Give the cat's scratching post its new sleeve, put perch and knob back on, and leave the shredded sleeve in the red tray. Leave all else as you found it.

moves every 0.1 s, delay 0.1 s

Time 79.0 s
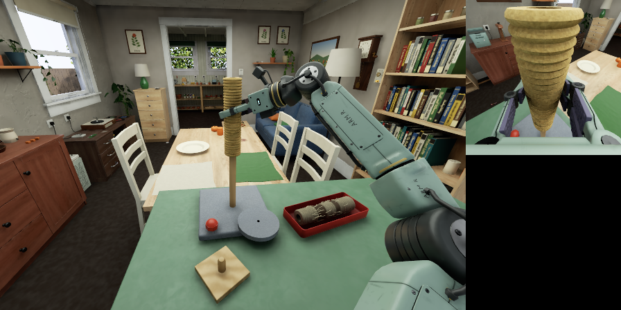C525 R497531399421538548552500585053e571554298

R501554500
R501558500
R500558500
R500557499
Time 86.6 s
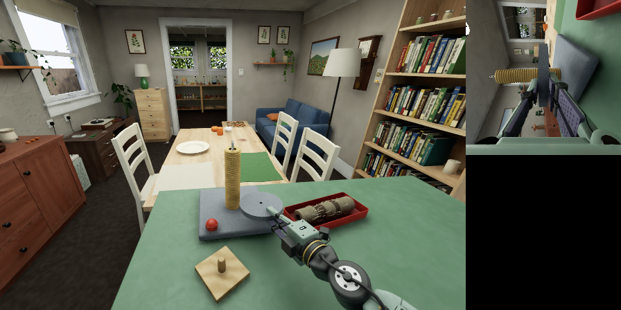C525 R529595362457511590505599490016e590579225

R506441508502498501500
R503441508502497501500
R499442509502496501500
R496441511503496502500
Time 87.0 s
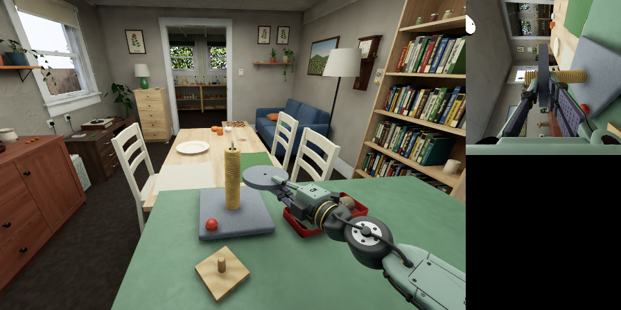C525 R531567366453509588504600492016e588561227

R490444514503495502500
R483450518503494502500
R471465527504493502500
R462482533504493502500
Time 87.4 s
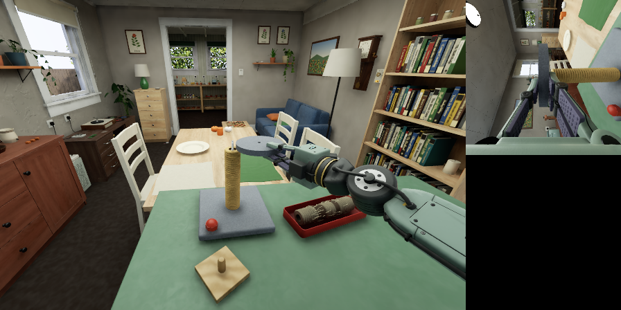C525 R525548373446506584503600495016e587554234

R461497532503494502500
R468505526502495502500
R479508517
R488510510501499501500
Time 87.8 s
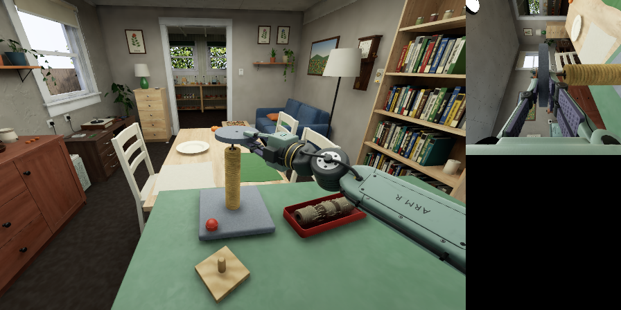C525 R510546385439501579500600499016e588554255

R495509504
R498506501
R500503500
hold
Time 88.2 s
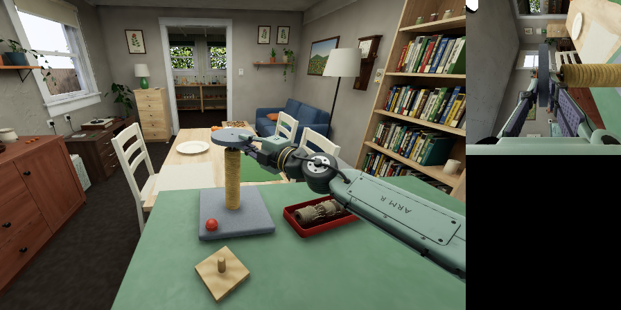C525 R508549387438501579500600499016e588557259

hold
hold
R500502500501500500500
R501505500
R500506500
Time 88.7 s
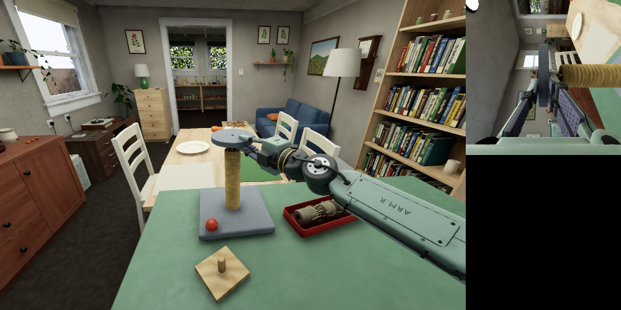C525 R508550387438500579500600500016e588557259

R500505500
R500503499
hold
R500500500
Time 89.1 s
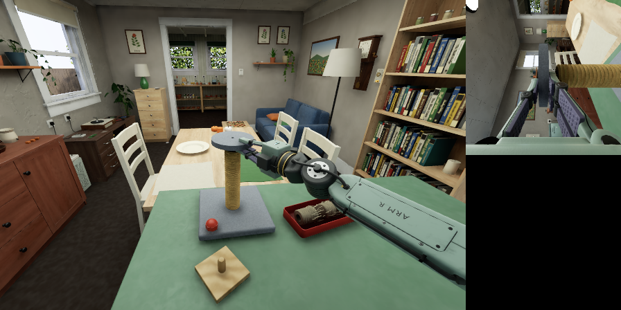C525 R508552387438500579500600500016e588559259

hold
R500500500
R500505500
R500510500
R500511500
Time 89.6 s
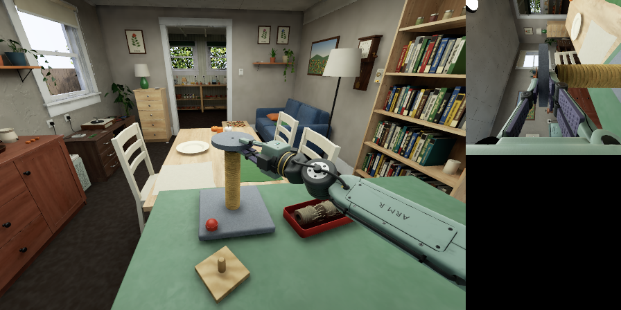C525 R508554387438500579500600500016e589561260

R500510499
R500507499
R500504500
R500502500
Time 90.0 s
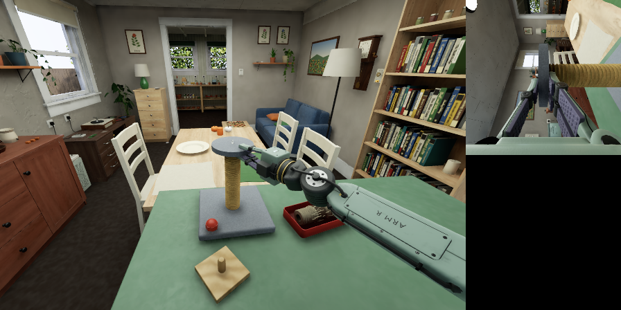C525 R508557387438500579500600500016e589563260

hold
hold
hold
R500499500500500500528
hold
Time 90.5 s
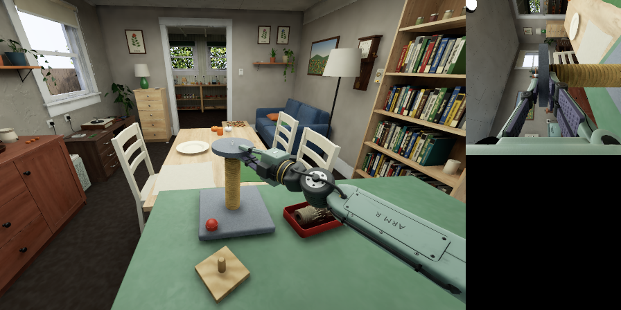C525 R508558387438500579500600500016e589563260

hold
hold
hold
hold
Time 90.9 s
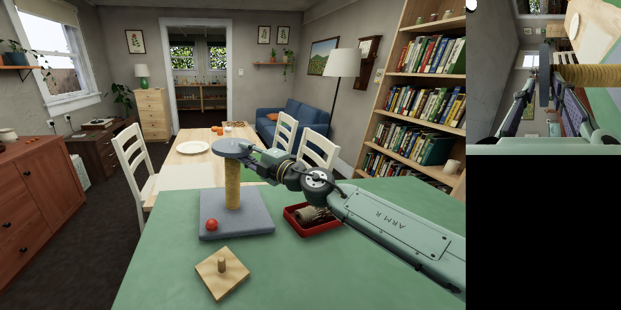C525 R508558387438500579500600500035e589563260

hold
hold
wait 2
R509500489
R517501477501499498504
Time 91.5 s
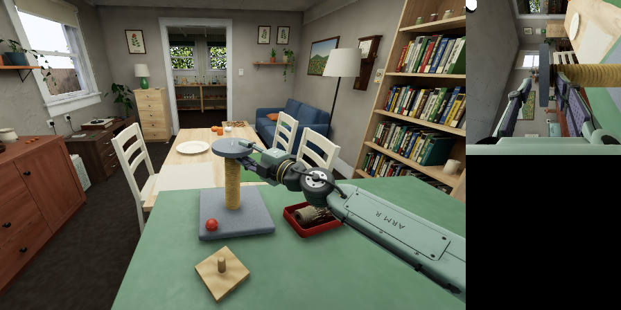C525 R509558385438500579500600499044e590564257

R514507471503495487500
R504514471505491475507e500496477
R494518476507488466500
R488520482508486463506
